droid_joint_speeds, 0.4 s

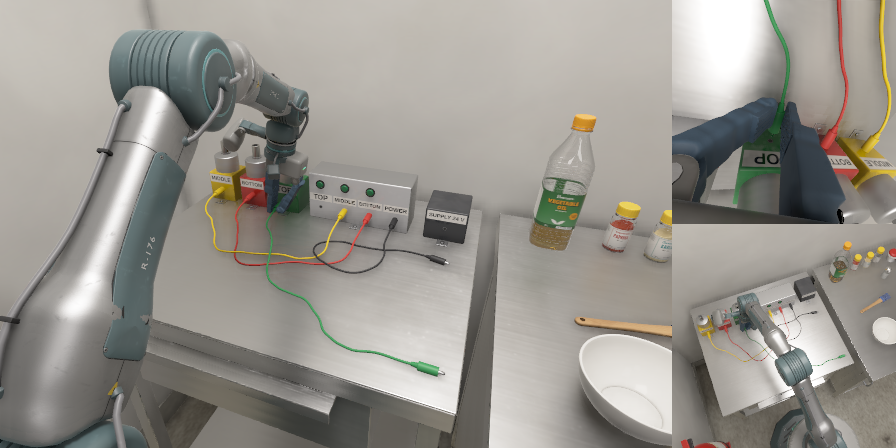R joints 11 43 70 12 64 3, 708 -82 36, 8 18 -98, 32 93 20, 10. Torso joints 95. Base. Camera -136 -248 481, 86 2 -50, 2 -100 0

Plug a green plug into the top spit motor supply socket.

[0.00, 0.02, -0.04, 0.00, 0.02, 0.00, 1.00, 0.000, 0.000, 0.000, 0.000]
